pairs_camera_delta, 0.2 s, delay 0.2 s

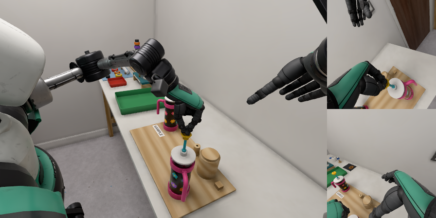R 222 -35 378, -37 43 82, 82 -27 51, 96, tips 15 -12 123, 21 106 124, 4 106 125, -13 107 122, -28 104 102. L 62 56 496, -4 84 54, -99 3 -11, 0, tips 15 -42 124, 23 -49 125, 6 -49 125, -10 -40 64, -21 -39 58. Camera 593, 4 -85 -53

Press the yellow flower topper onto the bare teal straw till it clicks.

R: position x=+1 y=+0 z=+1 | L: position x=+0 y=+12 z=+8 rotation rx=+0.2 ry=-0.3 rz=+0.5 thumb thumb_x=+2 thumb_y=-15 thumb_z=-6 index index_x=-2 index_y=+8 index_z=-3 middle middle_x=+0 middle_y=+6 middle_z=-4 ring ring_x=+0 ring_y=+0 ring_z=-5 little little_x=+1 little_y=-1 little_z=-3
